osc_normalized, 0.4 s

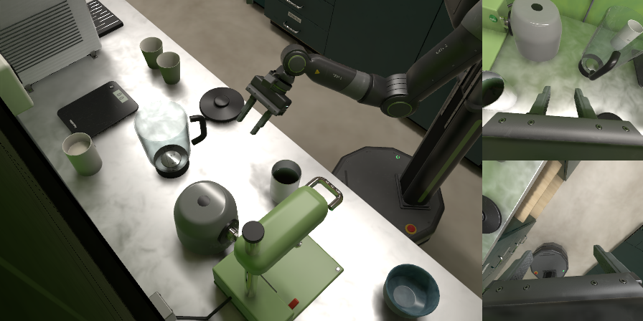R 641 -235 239, 0 0 -100, 0 -100 0, 110. L 623 267 169, 53 42 -73, 74 -66 16, 43. Camera 593 963 1034, 4 -55 -83, -100 -6 -1

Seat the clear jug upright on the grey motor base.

[0.000, 0.000, 0.000, 0.000, 0.000, 0.000, -1.00, 0.408, -0.192, -0.051, 0.193, 0.058, -0.396, 0.23]
